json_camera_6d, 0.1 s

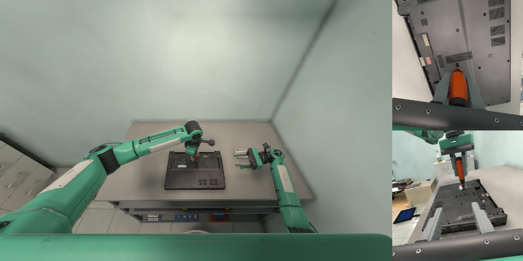R 227 164 733, -99 9 8, -1 -72 69, 50. L -12 145 740, 0 70 72, -36 67 -65, 26. Base. Head 0 46. Camera 760, 0 -69 -72
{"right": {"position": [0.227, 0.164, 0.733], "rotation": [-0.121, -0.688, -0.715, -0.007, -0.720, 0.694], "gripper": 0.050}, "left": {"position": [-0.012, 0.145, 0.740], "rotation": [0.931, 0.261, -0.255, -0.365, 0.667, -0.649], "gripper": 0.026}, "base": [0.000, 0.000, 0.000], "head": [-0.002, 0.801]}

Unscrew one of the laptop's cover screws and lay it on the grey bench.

{"right": {"position": [0.227, 0.164, 0.733], "rotation": [-0.121, -0.689, -0.715, -0.007, -0.720, 0.694], "gripper": 0.050}, "left": {"position": [-0.013, 0.147, 0.742], "rotation": [0.999, -0.031, 0.031, 0.044, 0.719, -0.694], "gripper": 0.000}, "base": [0.000, 0.000, 0.000], "head": [-0.001, 0.801]}
